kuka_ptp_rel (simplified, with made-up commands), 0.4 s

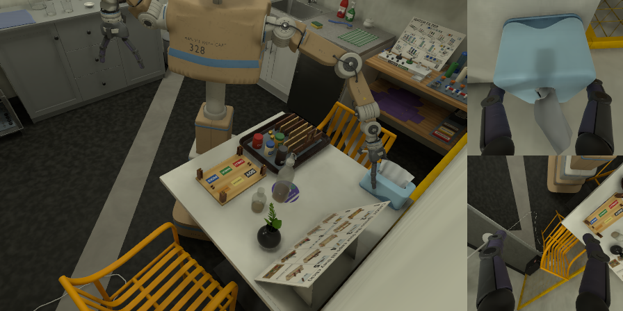R joints 157 29 -132 107 -73 52 65, 336 -277 1406, 0 0 -100, 0 100 0, 126, tips 0 -74 146, 0 74 147. L joints 50 76 -104 50 -11 -2 43, 314 814 1018, 38 48 -79, -78 63 1, 126, tips 0 75 146, 0 -74 147. Torso joints 747. Base. Camera 1228 248 1947, -69 -7 -72, -17 98 6

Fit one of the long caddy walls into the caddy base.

L: PTP_REL {A1 13.12, A2 6.69, A3 4.15, A4 5.26, A5 -19.10, A6 2.00, A7 -9.55}
